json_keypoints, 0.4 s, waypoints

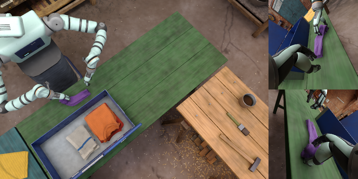R 472 -34 15, 7 6 -100, 75 66 9, 52, tips 13 8 104, 18 72 105, 4 72 106. L 499 180 77, 0 0 -100, -48 88 0, 24, tips 13 -21 104, 18 -58 106, 3 -58 105. Base. Camera 1084 82 1470, -23 21 -95, 63 77 2
{"right": {"points": [464.7, -40.8, 135.0, 445.7, -57.3, 12.3, 499.2, -9.9, 18.7], "thumb": [12.6, 8.0, 104.4], "index": [18.1, 72.4, 105.5], "middle": [3.9, 72.2, 105.6]}, "left": {"points": [498.9, 179.4, 197.0, 488.4, 199.2, 77.1, 509.5, 160.3, 77.0], "thumb": [12.6, -21.1, 104.2], "index": [18.2, -57.7, 105.8], "middle": [3.5, -58.1, 105.0]}, "base": [0.0, 0.0, 0.000]}

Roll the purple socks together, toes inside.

{"right": {"points": [467.6, -38.6, 135.1, 455.7, -49.3, 12.7, 499.0, -11.0, 19.0], "thumb": [12.6, 14.7, 104.4], "index": [18.1, 64.3, 105.5], "middle": [3.4, 64.2, 105.6]}, "left": {"points": [498.8, 179.4, 197.1, 488.4, 199.1, 77.1, 509.4, 160.4, 77.0], "thumb": [12.5, -20.9, 104.2], "index": [18.1, -57.6, 105.7], "middle": [3.5, -58.2, 105.3]}, "base": [0.0, 0.1, 0.000]}
